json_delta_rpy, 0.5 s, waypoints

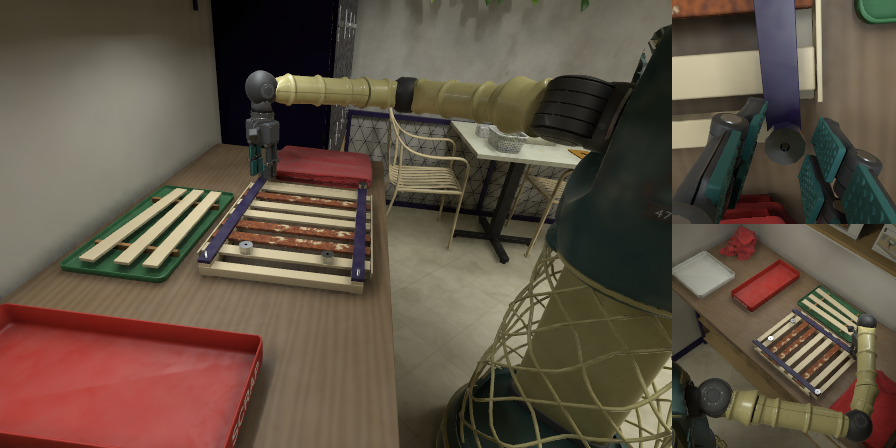R 423 -894 64, 0 -1 -100, 36 -93 1, 36. Base. Camera 971 -38 457, -62 -61 -49, -73 68 8

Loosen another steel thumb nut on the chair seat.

{"arm": {"position": {"x": 0.1, "y": -0.1, "z": 0.6}, "rotation": {"roll": -0.1, "pitch": -0.2, "yaw": -58.2}}}
